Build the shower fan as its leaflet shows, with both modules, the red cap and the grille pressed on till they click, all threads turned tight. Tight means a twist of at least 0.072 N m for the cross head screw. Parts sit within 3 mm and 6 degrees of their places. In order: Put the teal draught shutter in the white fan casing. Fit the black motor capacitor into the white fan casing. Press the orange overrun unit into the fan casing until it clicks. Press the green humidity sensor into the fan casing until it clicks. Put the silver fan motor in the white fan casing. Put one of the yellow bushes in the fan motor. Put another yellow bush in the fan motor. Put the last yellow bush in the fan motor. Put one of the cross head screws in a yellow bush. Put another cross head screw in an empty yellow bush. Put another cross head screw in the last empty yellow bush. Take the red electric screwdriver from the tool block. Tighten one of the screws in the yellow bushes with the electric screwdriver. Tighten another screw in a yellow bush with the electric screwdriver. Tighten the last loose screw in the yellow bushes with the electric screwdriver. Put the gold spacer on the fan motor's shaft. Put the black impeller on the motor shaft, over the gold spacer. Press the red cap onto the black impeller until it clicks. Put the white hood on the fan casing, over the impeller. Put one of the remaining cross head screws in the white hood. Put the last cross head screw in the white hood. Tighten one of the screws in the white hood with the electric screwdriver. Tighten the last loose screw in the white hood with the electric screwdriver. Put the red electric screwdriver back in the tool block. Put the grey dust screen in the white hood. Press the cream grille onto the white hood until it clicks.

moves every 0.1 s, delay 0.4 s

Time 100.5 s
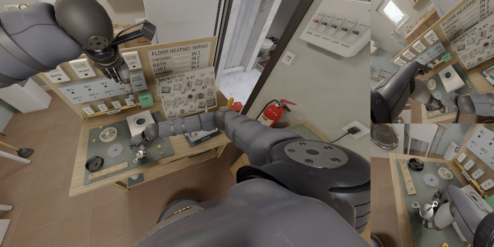C552 R435663325492598481409500541039t515510624i515584625m506543574r490541566l479539559e540599330 L452565338500600500545500411096t515512623i521394624m504394625r487393622l472396602e396531273 E473553

hold
hold
Rt500507500i500495500
hold
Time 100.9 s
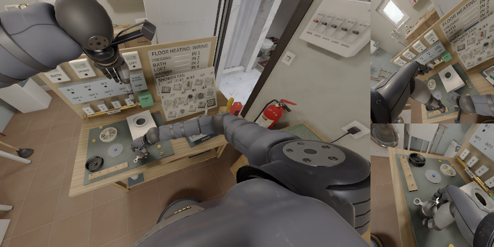C552 R435670325491598481409500541039t515510624i515584625m506543574r490541566l479539559e539602328 L452565338500600500545500411096t515512623i521394624m504394625r487393622l472396602e396531273 E473553

Ri500495500
Rt500504500i500495500
Ri500495500
Rt500498500i500495500
Rt499500500i500499500
